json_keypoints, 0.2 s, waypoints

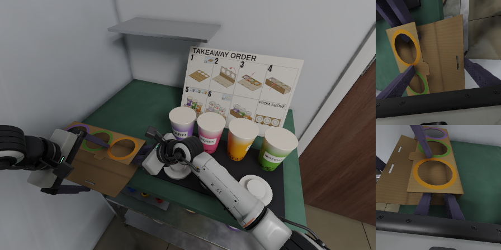R 457 285 18, 18 79 -58, 97 -22 0, 30. L 373 374 44, 45 -4 -89, -89 8 -45, 128. Base. Head 14 44. Camera 148 18 509, 71 17 -69, 23 -97 0
{"right": {"points": [434.8, 189.6, 87.9, 432.6, 290.3, 18.1, 481.1, 279.2, 18.3]}, "left": {"points": [319.7, 378.4, 151.6, 307.3, 379.8, 11.2, 439.2, 368.5, 77.4]}, "base": [0.0, 0.0, 0.000], "head": [0.237, 0.759]}

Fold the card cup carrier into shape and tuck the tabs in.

{"right": {"points": [435.0, 188.7, 73.6, 431.9, 286.4, -0.3, 480.5, 275.3, -0.3]}, "left": {"points": [360.3, 375.2, 174.2, 322.3, 378.8, 38.5, 464.1, 366.3, 79.2]}, "base": [0.1, 0.0, 0.001], "head": [0.235, 0.758]}
